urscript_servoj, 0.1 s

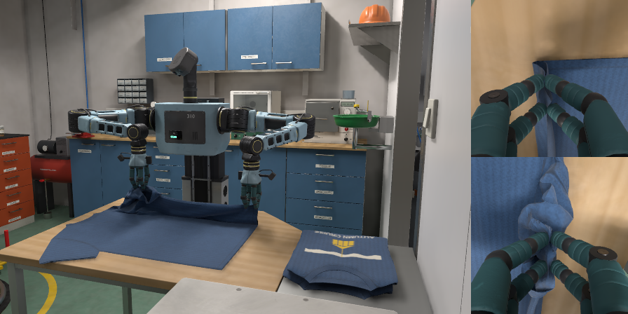R joints 91 48 -99 139 -97 84 83, 300 -118 122, 0 0 -100, -99 -14 0, 0, tips 18 -7 132, 19 9 132, -19 8 132, -19 -9 132. L joints 104 99 -118 132 -102 81 33, 320 364 89, 1 0 -100, 100 -3 1, 0, tips 19 1 131, 19 -11 133, -19 -10 133, -19 5 132. Torso joints 713. Base. Camera 1672 752 493, -94 -31 -16, -32 95 0
servoj([1.5819, 0.8411, -1.7329, 2.4201, -1.6847, 1.4609, 1.4424]) # right
rq_move(255) # right
set_thumb([0.018, -0.007, 0.132]) # right
set_index([0.019, 0.009, 0.132]) # right
set_middle([-0.019, 0.008, 0.132]) # right
set_ring([-0.019, -0.009, 0.132]) # right
servoj([1.8177, 1.7294, -2.0637, 2.3113, -1.7763, 1.4104, 0.5797]) # left
rq_move(255) # left
set_thumb([0.019, 0.001, 0.131]) # left
set_index([0.019, -0.011, 0.133]) # left
set_middle([-0.019, -0.010, 0.133]) # left
set_ring([-0.019, 0.005, 0.132]) # left
set_torso([0.713])
set_base([0.000, 0.000, 0.0000])

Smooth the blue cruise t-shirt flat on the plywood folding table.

servoj([1.5781, 0.8354, -1.7361, 2.4139, -1.6906, 1.4577, 1.4430]) # right
set_thumb([0.018, 0.008, 0.125]) # right
set_index([0.019, -0.013, 0.121]) # right
set_middle([-0.019, -0.014, 0.120]) # right
set_ring([-0.019, 0.015, 0.119]) # right
servoj([1.8764, 1.8063, -2.1079, 2.3553, -1.7944, 1.4560, 0.5814]) # left
set_thumb([0.019, -0.012, 0.123]) # left
set_index([0.019, 0.013, 0.120]) # left
set_middle([-0.019, 0.014, 0.120]) # left
set_ring([-0.019, -0.017, 0.119]) # left
